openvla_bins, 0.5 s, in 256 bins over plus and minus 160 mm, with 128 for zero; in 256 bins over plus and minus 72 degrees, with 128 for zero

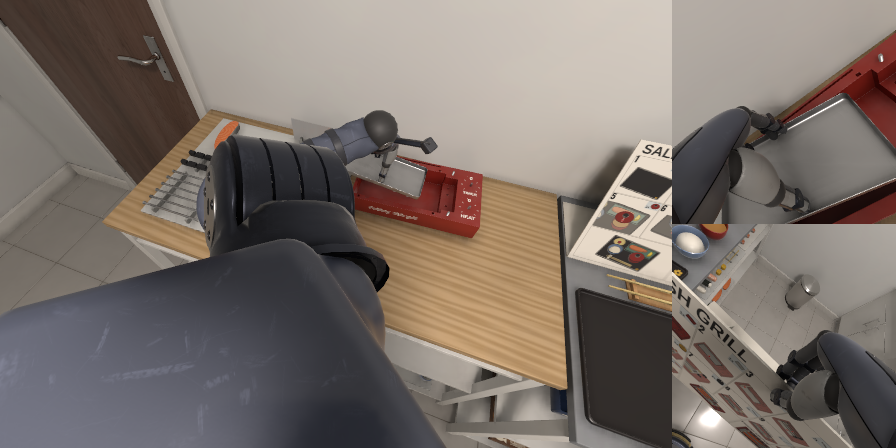R 462 437 79, -19 48 86, 89 45 -5, 0, tips 15 39 125, 22 53 125, 4 50 126, -13 48 121, -27 50 109. L 132 -151 800, 0 56 83, -33 78 -53, 81, tips 14 -3 127, 24 -99 126, 7 -99 126, -10 -40 66, -21 -39 60. Base. Head 73 56. Camera 695, 0 -56 -83

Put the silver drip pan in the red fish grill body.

128 128 128 128 128 128 0 128 128 128 128 128 128 128 128 128 128 128 128 128 128 128 160 150 138 128 126 126 255 129 128 128 127 128 128 128 128 128 128 128 128 128 128 128 128 128 128 128 128
